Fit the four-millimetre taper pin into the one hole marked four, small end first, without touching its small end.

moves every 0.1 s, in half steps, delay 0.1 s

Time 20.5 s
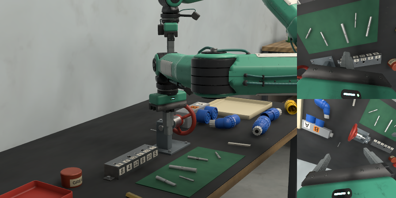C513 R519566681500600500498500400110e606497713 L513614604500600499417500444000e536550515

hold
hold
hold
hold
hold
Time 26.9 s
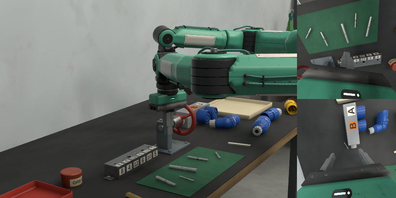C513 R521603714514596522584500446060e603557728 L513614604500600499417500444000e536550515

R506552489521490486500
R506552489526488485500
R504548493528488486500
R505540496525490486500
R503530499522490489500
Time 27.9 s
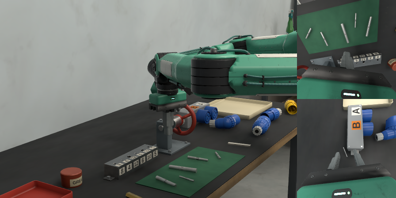C513 R522622713524582551590500457044e593564723 L513614604500600499417500444000e536550515

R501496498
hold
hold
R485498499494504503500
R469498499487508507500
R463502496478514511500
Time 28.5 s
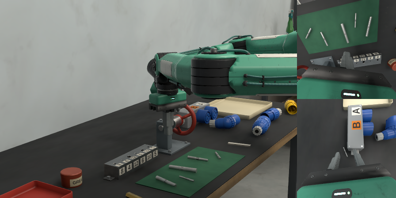C513 R521622713524583550590500456044e592564723 L513614604500600499417500444000e536550515

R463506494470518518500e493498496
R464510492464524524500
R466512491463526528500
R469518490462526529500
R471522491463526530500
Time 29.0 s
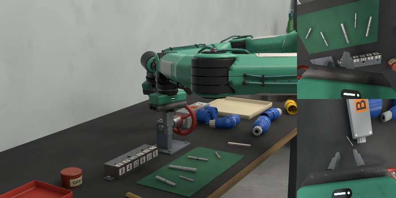C513 R511625712516596522580500441044e593565723 L513614604500600499417500444000e536550515

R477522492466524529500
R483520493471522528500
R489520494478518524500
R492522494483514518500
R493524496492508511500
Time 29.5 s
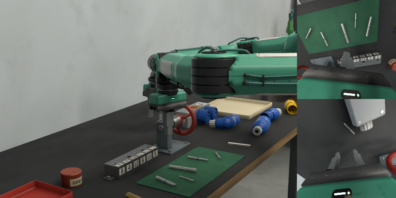C513 R504632710491599492565500424044e603568727 L513614604500600499417500444000e536550515

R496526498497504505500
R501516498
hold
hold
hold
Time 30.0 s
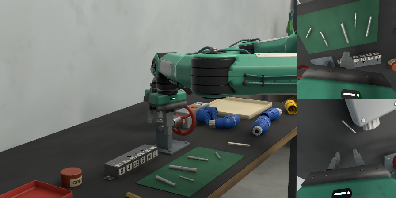C513 R504636710487599489563500422044e603569726 L513614604500600499417500444000e536550515

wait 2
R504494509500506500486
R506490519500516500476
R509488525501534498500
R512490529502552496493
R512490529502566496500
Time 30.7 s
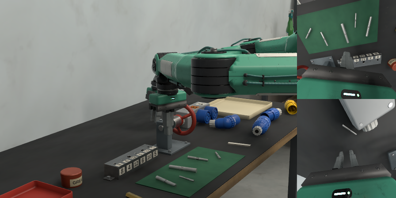C513 R505635716486599493543500410013e605568728 L513614604500600499417500444000e536550515

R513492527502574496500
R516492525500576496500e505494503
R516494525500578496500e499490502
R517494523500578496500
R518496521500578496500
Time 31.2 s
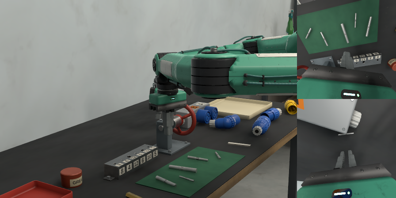C513 R509633723488599503474500403013e607565729 L513614604500600499417500444000e536550515

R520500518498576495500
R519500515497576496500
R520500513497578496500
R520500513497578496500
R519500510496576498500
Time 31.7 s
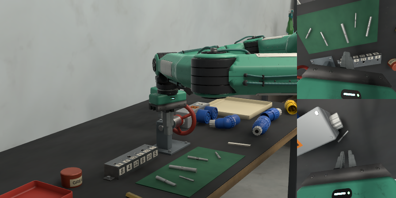C513 R513634727495600506421500439013e608566729 L513614604500600499417500444000e536550515

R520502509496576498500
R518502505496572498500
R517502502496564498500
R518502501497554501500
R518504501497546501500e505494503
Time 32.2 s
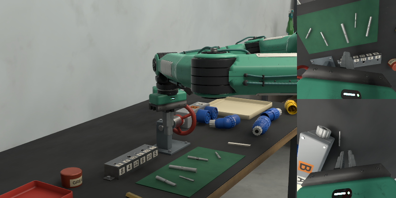C513 R518635729500600504400500503013e610566729 L513614604500600499417500444000e536550515

R519506499498532499500
R521506495500516500500
R519506494500506500500
R514504494
hold
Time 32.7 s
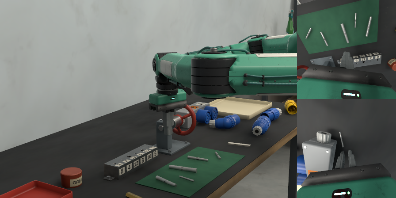C513 R522637729501600503402500519013e613565730 L513614604500600499417500444000e536550515

hold
R501498498
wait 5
R503496495
R503498490
R502498488501500503500
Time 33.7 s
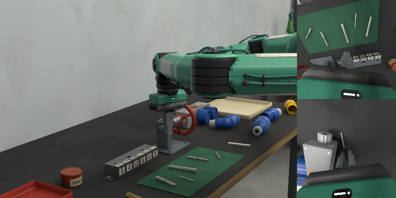C513 R522638728501600503402500519013e614565731 L513614604500600499417500444000e536550515

R502498488
R502498488
R502500488500502500500
R501502489
R501504494
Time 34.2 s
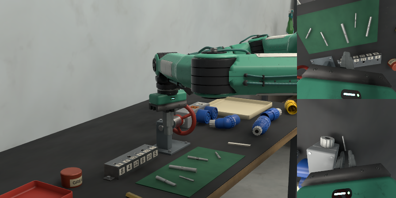C513 R522638725500600504402499519013e614565731 L513614604500600499417500444000e536550515

R502504496
R503504499
R503502499
R501502498
R502502496
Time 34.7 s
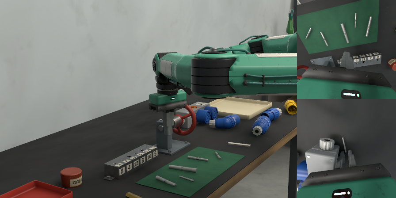C513 R522640725500600504402499520013e614565730 L513614604500600499417500444000e536550515

R502502496
R503502499
R503502499
R501502498
R501498498
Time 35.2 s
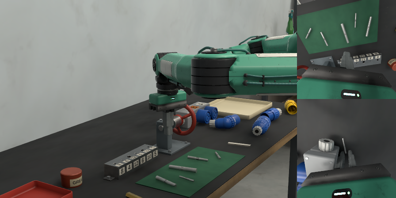C513 R522641725500600504402499520013e613566730 L513614604500600499417500444000e536550515

hold
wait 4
R501498498500500500496
hold
R501498498500500500497
hold
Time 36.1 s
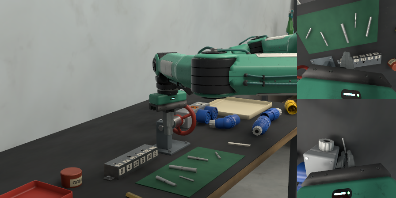C513 R522641725501600503402500520009e613566730 L513614604500600499417500444000e536550515

hold
hold
R498478499500500500497 L501482485500498500500
R494454499 L501464469500496500500
R488426496 L500448445502488501500
R487406491502500501505 L497442426502482501500
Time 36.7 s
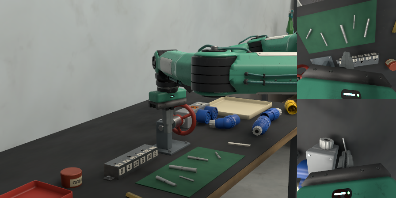C513 R521635725501600503402500520004e613564730 L513609600500600499419499442000e536547508

R490390481 L491440407500478500500
R492386468500498500500 L489444394500478500500
R497388451500490500500 L489452385501478498500
R503396431500482500500 L488458382501478498500
R511412415500474500500 L486464379500480500500
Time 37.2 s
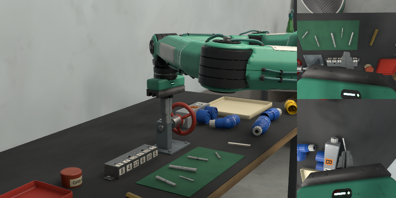C513 R518610718500600504401499517004e611561730 L510596577500600500431500428000e539541488

R516428402501466498500e474490493 L486470379500482500500
R519444392501464498500e467494489 L484474378500484500500
R520456386498464499500e462500486 L483476380500486500500
R523470381498464499500e457504484 L484482382500488500500
R522478378498466499500e450506480 L484486389498488499500
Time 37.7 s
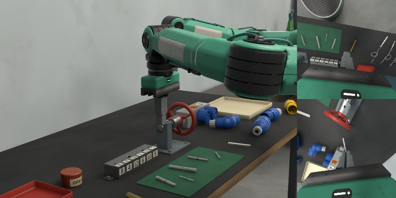C513 R523591689499600504401499484004e603559728 L505588542500600501444500417000e551539458

R523488376501468498500 L487488405498492499500
R523498376500468500500 L490490422500496500500
R525506377498468499500e441500471 L492492439
R524512379498468499500e438496467 L496494457
R523518381498466499500e433488460 L498496478
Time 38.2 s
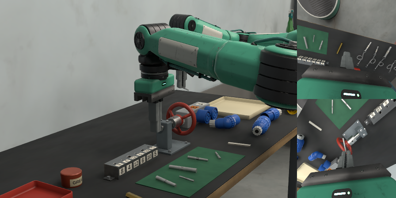C513 R528590660498600504409500458004e591560722 L502586521500600501449501414000e558539448

R523528381498466499500e430494453
R521536384500466500500e427510445
R521544389500464500500e428526436
R519554392498462499500e436532438 L503498499
R518566399498460499500
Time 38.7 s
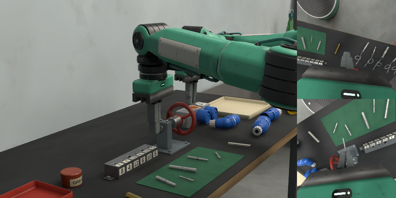C513 R533599625497600503430500429004e569563706 L501586519500600500449500414000e560539446

R516580411500460500500
R513590425499462502500
R509592446497472501500
R507586465497484501500
R505574482499492502500
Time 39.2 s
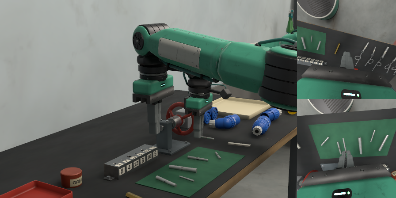C513 R536622605497600501455500411004e561576694 L501586518500600500449500414000e560539446

R502562492e504526493
R502548496500500500500e503518495
R501532498
R502516501
R502504501
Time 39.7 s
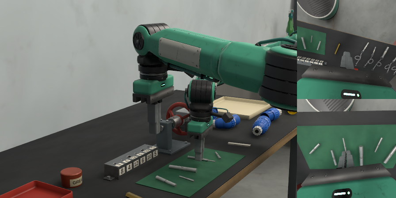C513 R537635603497600502457500410004e562580692 L501586518500600500449500414000e560539446

hold
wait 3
R501498503 L504498502
L503498504
L503498504
hold
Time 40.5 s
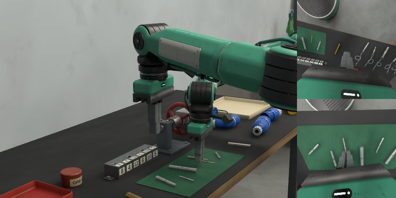C513 R537636604497600501457500410004e562581693 L501586519500600500449500414000e559539446

hold
R502500501
R502504501
R502508501
R502508501
R502508501
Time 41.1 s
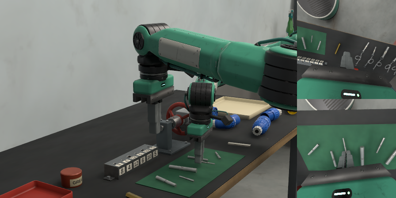C513 R536637604497600501457500410004e563581693 L501586519500600500449500414000e559539446

R502508501
R502506501
R503504499
R503504499
R502506501
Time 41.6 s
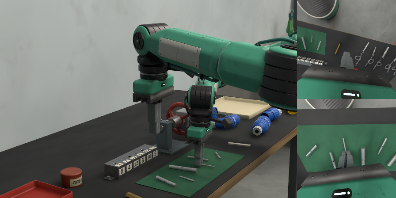C513 R536639604497600501457500410004e563582693 L501586519500600500449500414000e559539446

R502506501
R502504501
R502498501
hold
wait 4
R501498498500500500514
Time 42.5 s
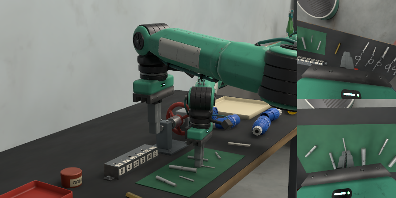C513 R536640604497600501457500410004e563583693 L501586519500600500449500414000e559539446

hold
hold
hold
R502498501498500499500
R504492502494500490500
